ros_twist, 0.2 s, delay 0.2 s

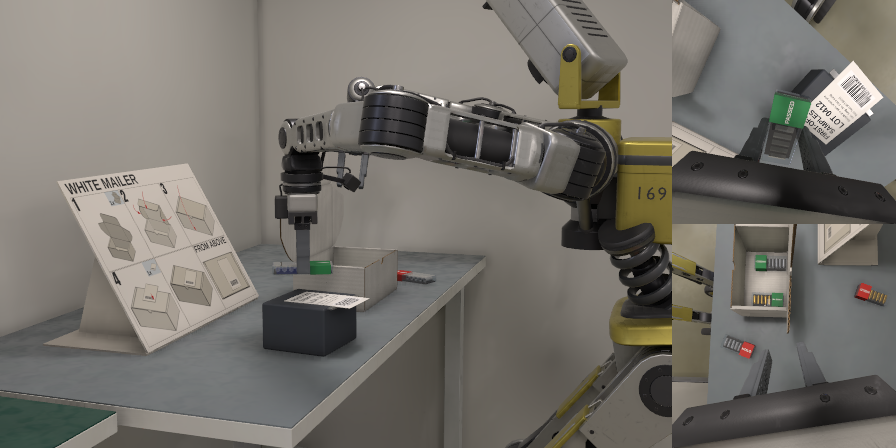R 562 -246 971, -2 39 -92, 96 25 9, 36. L 469 239 879, 0 0 -100, -41 91 0, 41. Base. Camera -100 1567 1143, 36 -92 -14, -93 -36 -1

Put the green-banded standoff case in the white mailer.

right_twist: {linear: {x: 0.002, y: 0.000, z: -0.007}, angular: {x: 0.02, y: 0.04, z: -0.06}}
right_gripper: {position: 0.036}
left_twist: {linear: {x: 0.004, y: -0.242, z: -0.001}, angular: {x: -0.01, y: 0.00, z: -0.57}}
left_gripper: {position: 0.001}
cmd_vel: {linear: {x: 0.000, y: 0.000}, angular: {z: 0.00}}
